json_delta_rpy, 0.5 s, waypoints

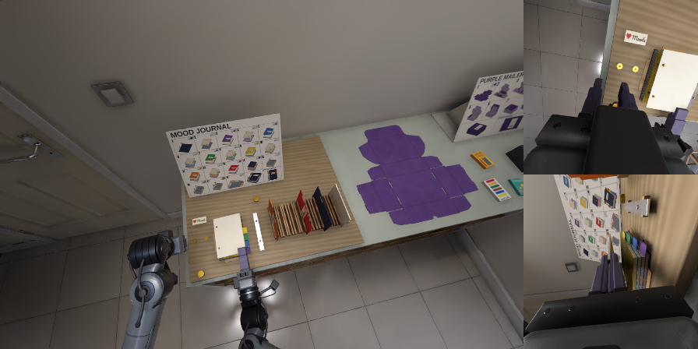R 344 69 873, 98 22 -4, -2 -9 -100, 3. L 355 279 946, 25 5 -97, 21 -98 0, 30. Base. Head 0 62. Camera 224 0 1689, 47 0 -88, 0 -100 0

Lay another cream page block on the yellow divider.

{"right": {"position": {"x": -0.2, "y": -0.4, "z": -11.9}, "rotation": {"roll": -0.1, "pitch": 0.1, "yaw": 0.0}, "grip": 0.00}, "left": {"position": {"x": -0.2, "y": 0.0, "z": 0.0}}, "base": {"forward": 0.0, "left": 0.1, "turn_left": 0.0}}
